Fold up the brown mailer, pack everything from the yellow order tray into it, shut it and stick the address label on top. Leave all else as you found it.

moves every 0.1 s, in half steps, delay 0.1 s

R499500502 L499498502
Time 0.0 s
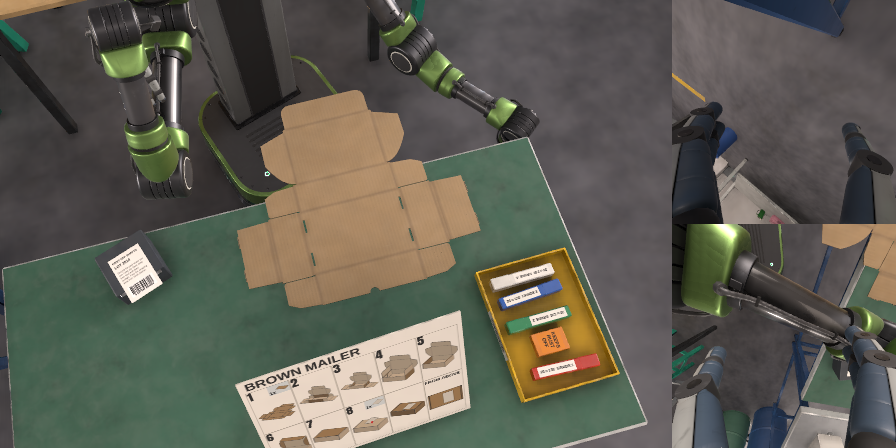C569 R384777441500600500556501417126t500425646i512574647m488574647e395801396 L613922456539588472453545576126t500575645i512426647m488426647e532856511

L493498520
L484498548
L474500573
L470500585
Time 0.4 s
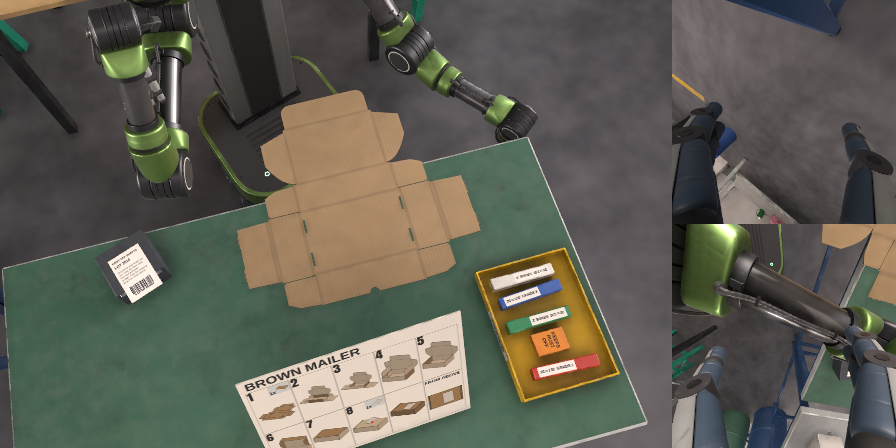C569 R384777441500600501556501417126t500425646i512574647m488574647e395801396 L611922461539588472453545576126t500575645i512426647m488426647e528861516

L474500571
L483498545
L493498520
hold
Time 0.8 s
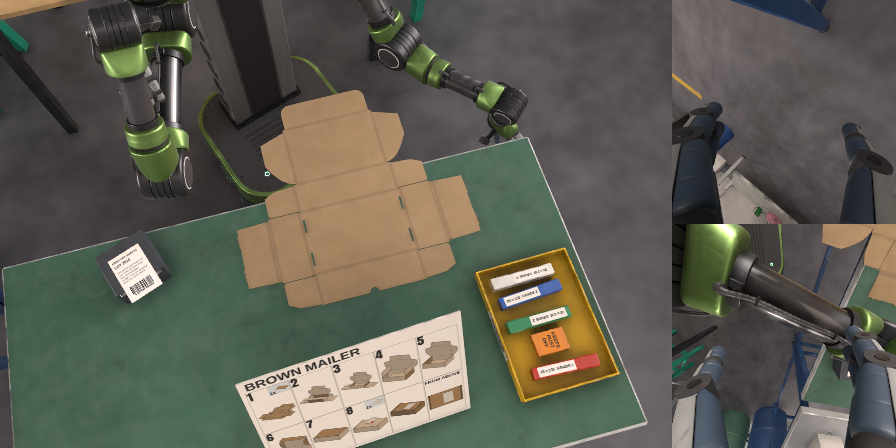C569 R384777441500600500556501417126t500425646i512574647m488574647e395801396 L607922470539588472453545576126t500575645i512426647m488426647e523866522

hold
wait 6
R500494503 L500494503
R500488503e504490501 L500486503e501488498
R499478502e503482500 L499478502e501478498
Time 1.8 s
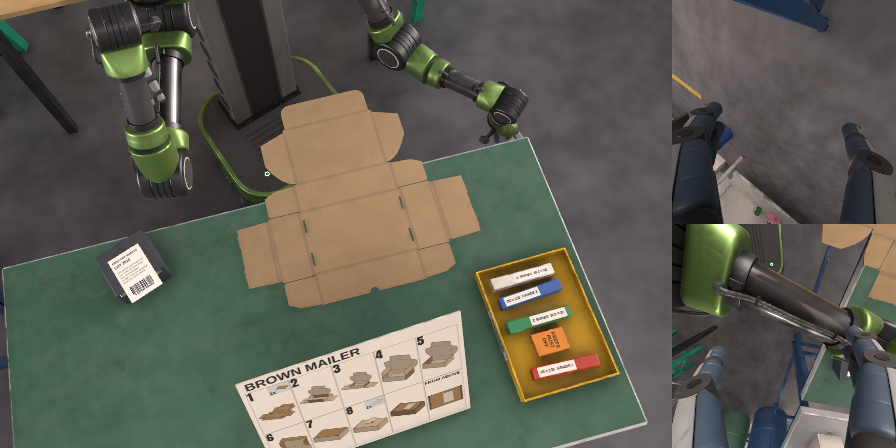C569 R384777441500600500556501417126t500425646i512574647m488574647e395801396 L607922470539588472453545576126t500575645i512426647m488426647e523866522

R498470503e502474501 L500468500e501466498
R498462503e502466501 L500462500e501458498
R498452503e504456501 L500452500e501452498
R499444502e504446501 L499444502e501448498
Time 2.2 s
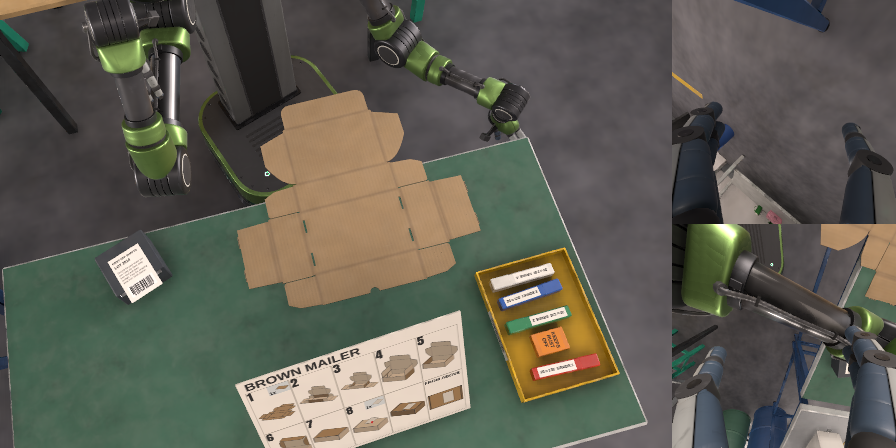C569 R384773441500600500556501417126t500425646i512574647m488574647e395797396 L608918470539588472453545576126t500575645i512426647m488426647e523862522

R499436502e504438498 L499436502e501446498
R499436502e503440500 L499436502e501446498
R500438503e503442500 L499438502e501446498
R500444503e504446501 L499442502e501444498
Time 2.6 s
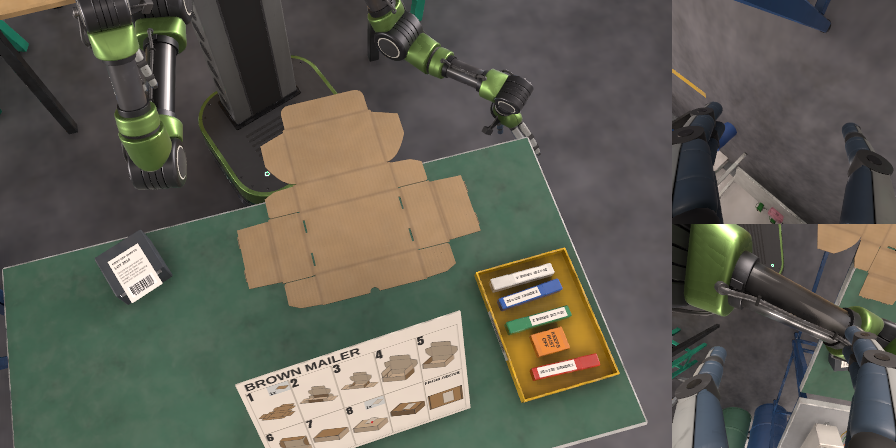C569 R384762441500600501556501417126t500425646i512574647m488574647e395784396 L608907470539588472453545576126t500575645i512426647m488426647e523851522

R500446503e504448501 L499444502e501442498
R499444502e504446501 L499442502e501442498
R499444502e503448500 L499444502e501442498
R498444503e503446500 L500444500e501442498
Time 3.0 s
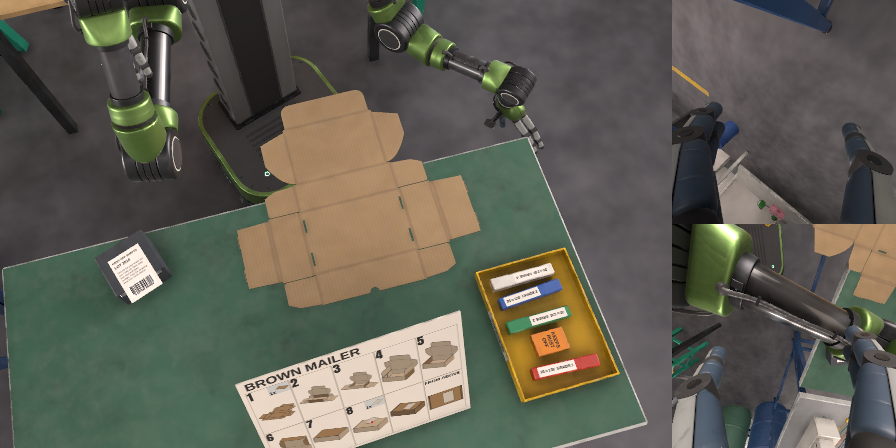C569 R384754441500600501556501417126t500425646i512574647m488574647e395778396 L607899470539588472453545576126t500575645i512426647m488426647e523845522

R498442503e503446500 L500442500e502442497
R498444503e503448500 L500444500e502442497
R499442502e504446501 L499442502e501444498
R499444502e504448501 L500444503e501444498
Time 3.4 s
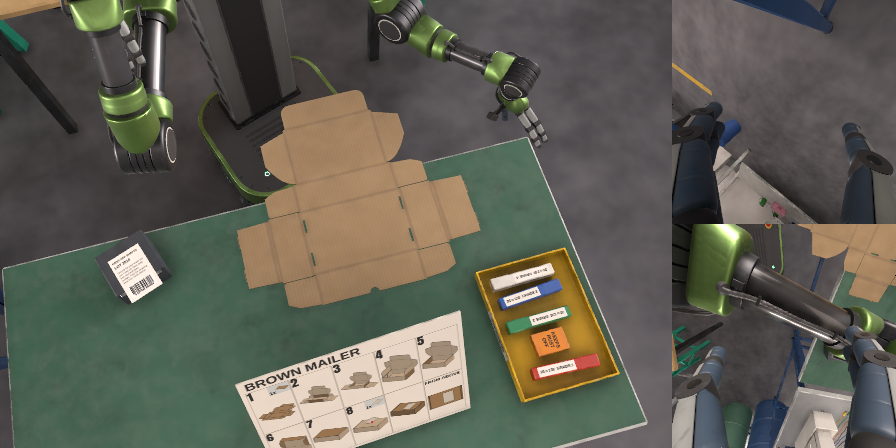C569 R384744441500600500556501417126t500425646i512574647m488574647e395768396 L608889470539588472453545576126t500575645i512426647m488426647e523835522

R500446503e504450501 L500444503e501444498
R500448503e504450501 L500446503e501444498
R500448503e504452501 L499446502e501444498
R499444502e504448501 L499444502e501444498
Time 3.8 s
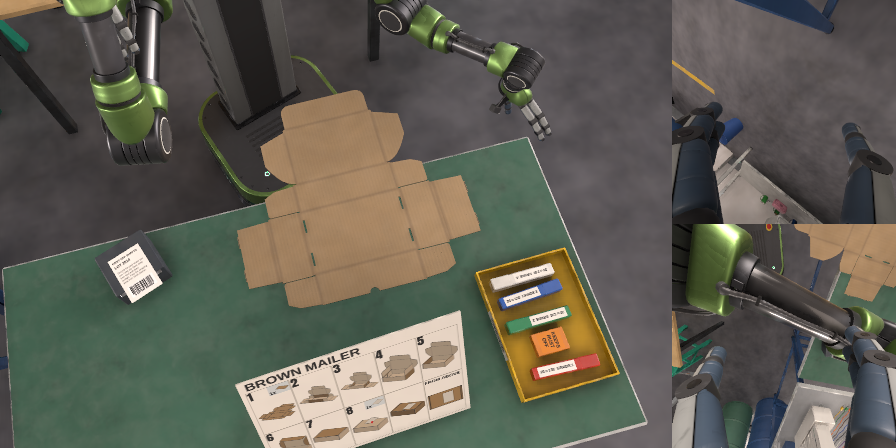C569 R384735441500600500556501417126t500425646i512574647m488574647e395759396 L608881470539588472453545576126t500575645i512426647m488426647e523827522

R499444502e503448500 L499444502e501444498
R498444503e503448500 L499444502e501444498
R498446503e503450500 L499446502e501444498
R498444503e503448500 L499444502e501444498
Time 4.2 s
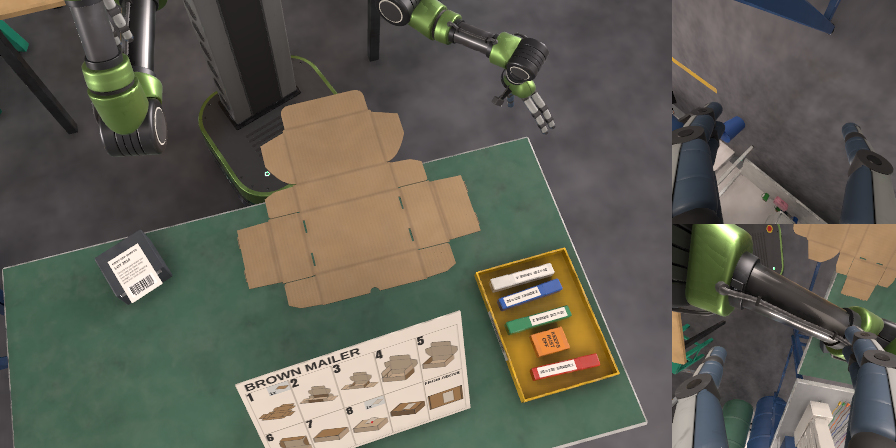C569 R384725441500600501556501417126t500425646i512574647m488574647e395748396 L608871471539588472453545576126t500575645i512426647m488426647e523815522

R499446502e504450501 L499446502e502444497
R499444502e504448501 L500444500e502444497
R500446503e504450501 L500446500e502444497
R499446504e504448501 L500444500e502444497
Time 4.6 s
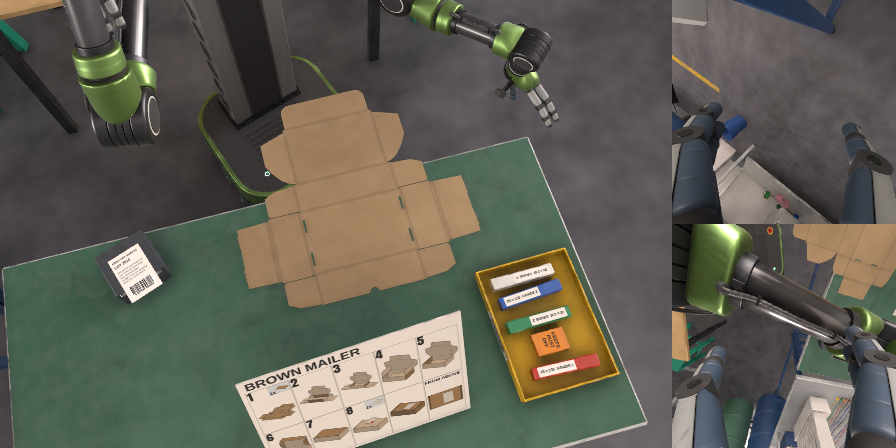C569 R384717441500600501556501417126t500425646i512574647m488574647e395739396 L608862470539588472453545576126t500575645i512426647m488426647e523807522

R499446504e504448501 L499444502e501444498
R498446503e504450501 L499444502e501444498
R499446502e504450501 L499446502e501444498
R499446502e504450501 L499444502e501444498
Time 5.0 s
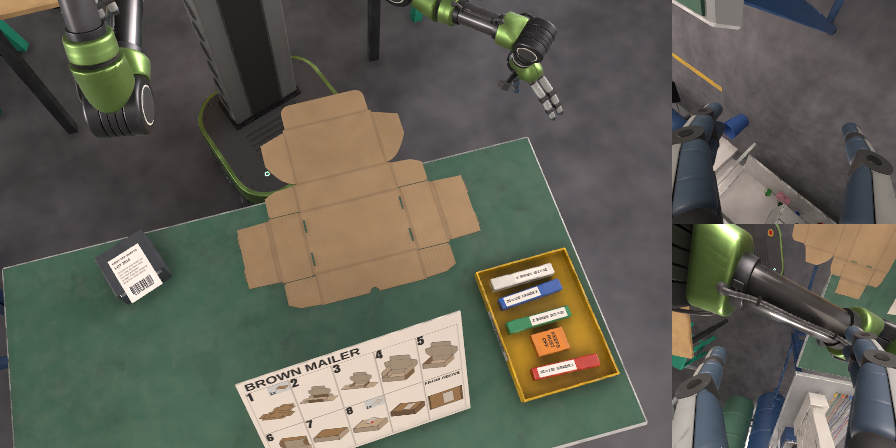C569 R384709441500600500556501417126t500425646i512574647m488574647e395733396 L608854470539588472453545576126t500575645i512426647m488426647e523800522

R499446502e504450501 L500444503e501444498
R499446502e504450501 L500446503e501444498
R498446503e504450501 L500446503e501444498
R498444503e504448501 L499444502e501444498
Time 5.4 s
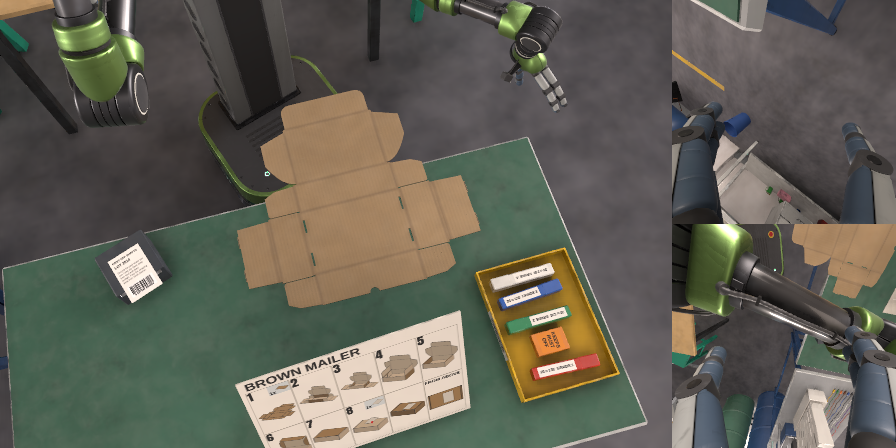C569 R384700441500600501556501417126t500425646i512574647m488574647e395724396 L608845470539588472453545576126t500575645i512426647m488426647e523791522

R499446504e504448501 L499444502e501444498
R499450504e504454501 L499450502e501444498
R500458503e505462504 L499458502e501444498
R499466502e503470502 L499466502e501454498
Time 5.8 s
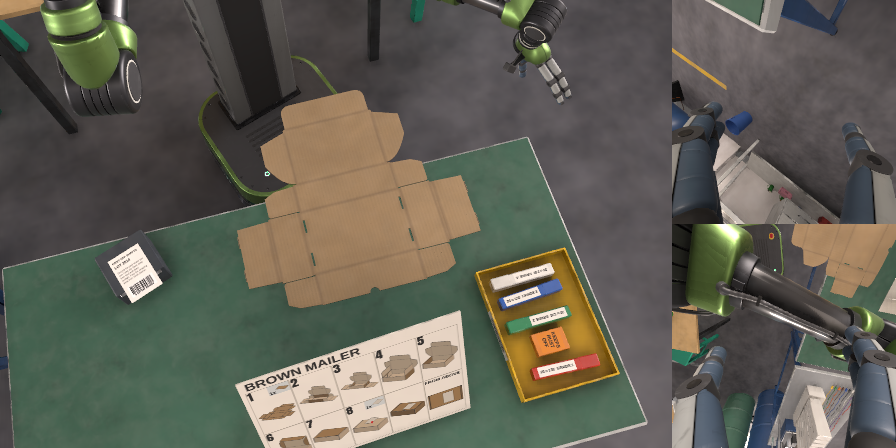C569 R384691441500600500556501417126t500425646i512574647m488574647e395715396 L608836470539588472453545576126t500575645i512426647m488426647e523782522

R499476502 L499474502e501466498
hold
R499492502
hold
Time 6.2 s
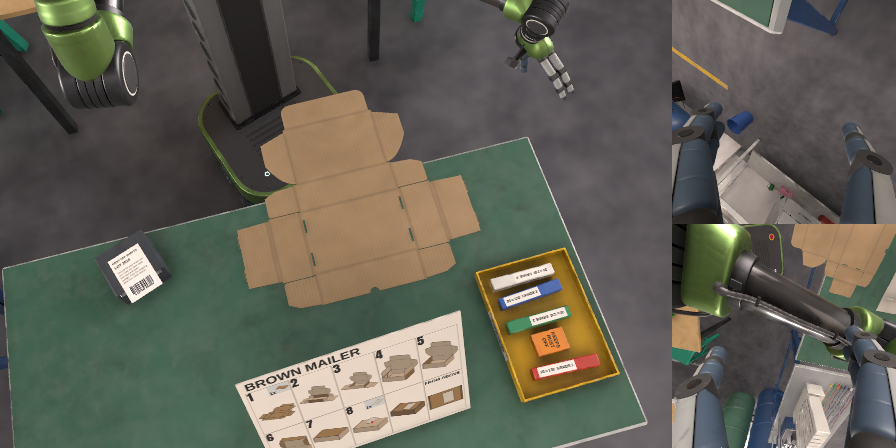C569 R384687441500600500556501417126t500425646i512574647m488574647e395711396 L608832470539588472453545576126t500575645i512426647m488426647e523776522

hold
hold
hold
B503500494
B511499480
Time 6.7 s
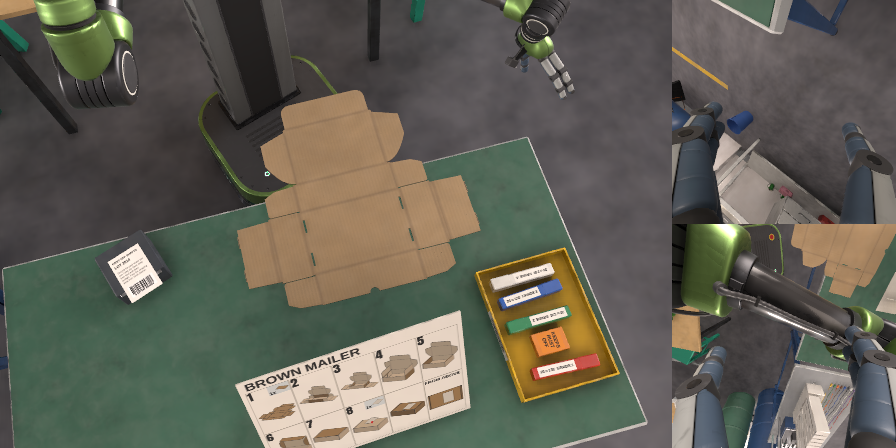C569 R384687441500600500556501417126t500425646i512574647m488574647e395711396 L608832470539588472453545576126t500575645i512426647m488426647e523776521

B520497462
B529495447
B534493437
B537493432
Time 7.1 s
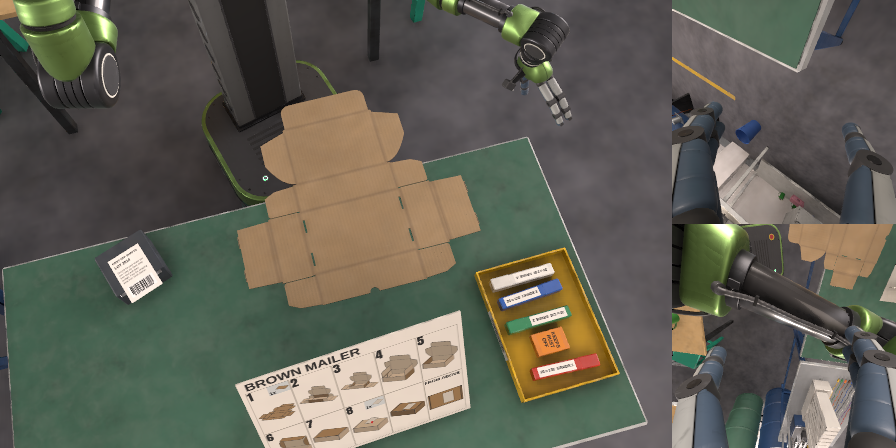C569 R379686440499600500548500412126t500425646i512574647m488574647e386711393 L604832448536588468461545580126t500575645i512426647m488426647e525776506

B536493432
B533494439
B526495451
B517497467
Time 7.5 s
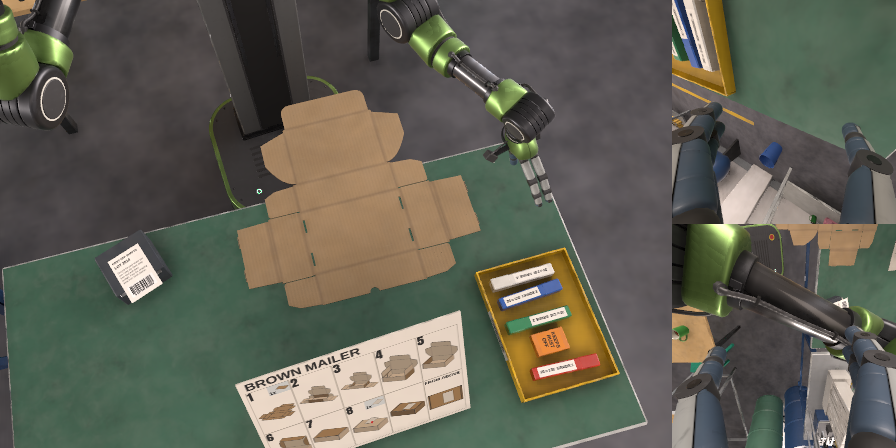C569 R365687434500600501529501404126t500425646i512574647m488574647e360711389 L587832396529588462478545587126t500575645i512426647m488426647e521776469

B507499484
hold
hold
hold
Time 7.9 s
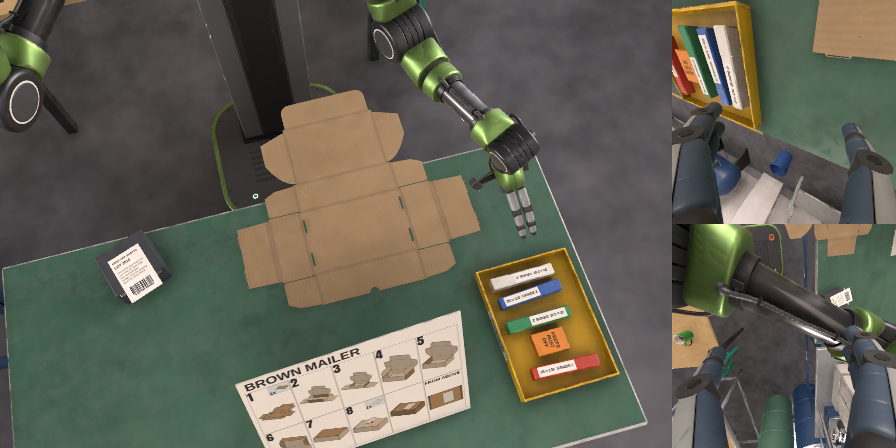C569 R362687435500600501524501403126t500425646i512574647m488574647e357710389 L582832387527588461482545588126t500575645i512426647m488426647e520776465

R501500498
hold
hold
hold
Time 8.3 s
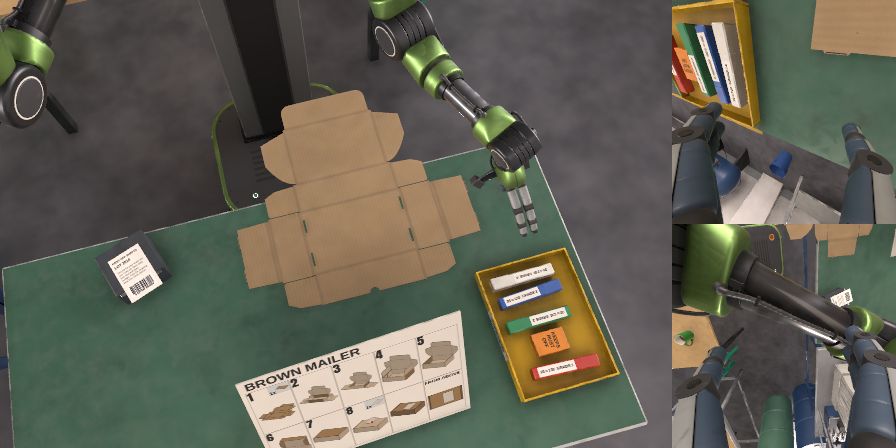C569 R362687435500600501524501403126t500425646i512574647m488574647e358711389 L583832388527588461482545588126t500575645i512426647m488426647e520776465

hold
hold
hold
hold
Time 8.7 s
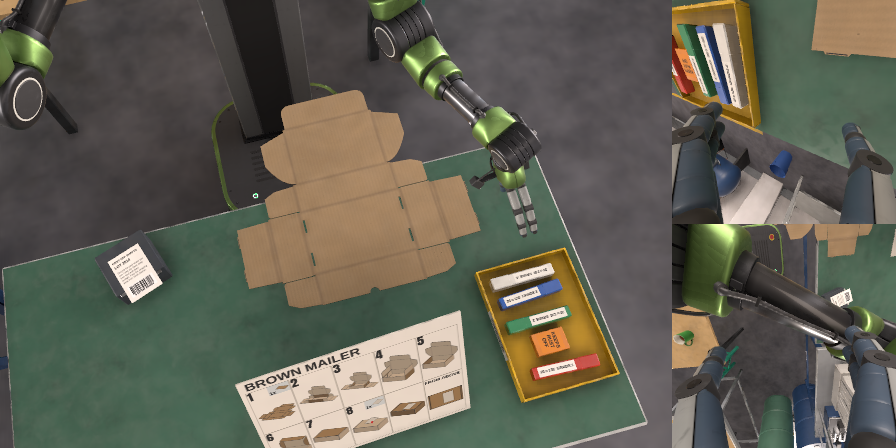C569 R362687435500600501524501403126t500425646i512574647m488574647e357711389 L583832388527588461482545587126t500575645i512426647m488426647e520776465

hold
R497512490503488510500t500508500i500492500m500492500 Lt500492500i500509500m500509500
R497526478507474518500t500512500i500488500m500488500 Lt500488500i500512500m500512500
R501544456511458531500t500511500i500489500m500489500 Lt500489500i500511500m500511500
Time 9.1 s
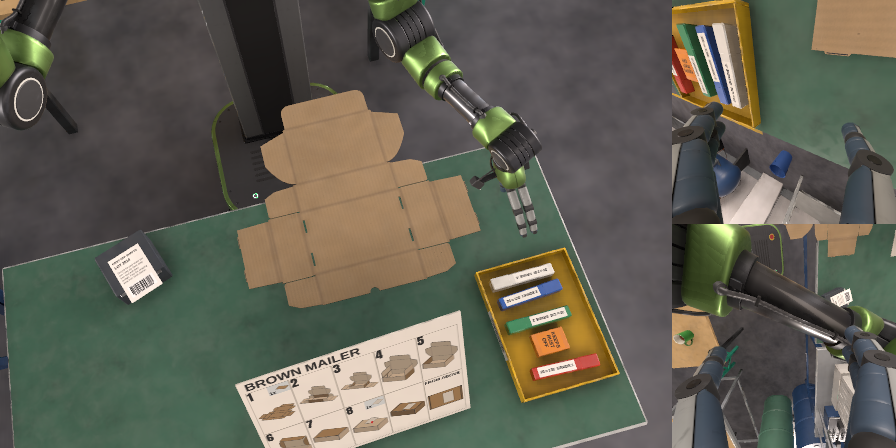C569 R362688434498600501527502404122t500430646i512569647m488569647e362714388 L582832388527588461482545587122t500570646i512432647m488432647e520776465

R509552439515448539500t500510499i500490499m500490499 Lt500489500i500511500m500511500
R517556425516442548500t500511500i500489500m500489500 Lt500489500i500511500m500511500
R523554420517438551500t500511500i500489500m500489500 Lt500489500i500511500m500511500
R529552419518438552500t500502500i500498500m500498500 Lt500500499i500499500m500499500
